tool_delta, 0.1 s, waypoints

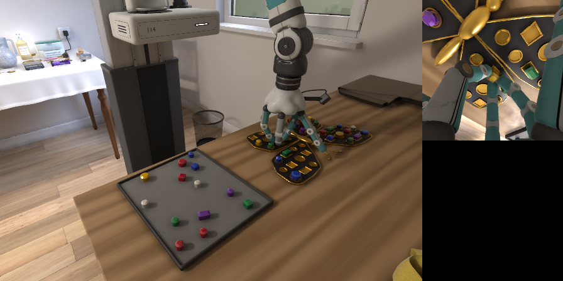R 186 361 607, 0 100 0, -85 0 -53, 15, tips 0 -16 147, 110 -36 132, 9 12 146, -9 12 146, -109 -35 133. Camera 385, -1 52 86, 100 2 0

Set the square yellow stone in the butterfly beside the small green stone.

R500500499500500500502t500499500i500500500m500501500r500501500l500500499
